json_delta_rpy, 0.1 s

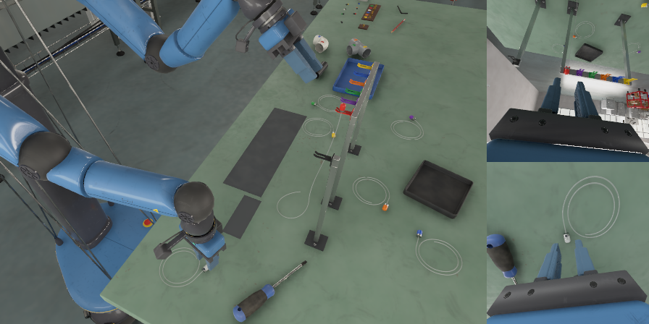R 649 -143 43, 0 0 -100, -95 32 0, 28. L 760 183 380, 71 -1 -71, 2 100 0, 28. Camera 902 -429 766, -31 61 -73, 91 42 -3

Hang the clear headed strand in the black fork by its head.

{"right": {"position": {"x": 0.3, "y": 0.0, "z": -5.3}, "rotation": {"roll": 0.0, "pitch": 0.1, "yaw": 0.3}}}
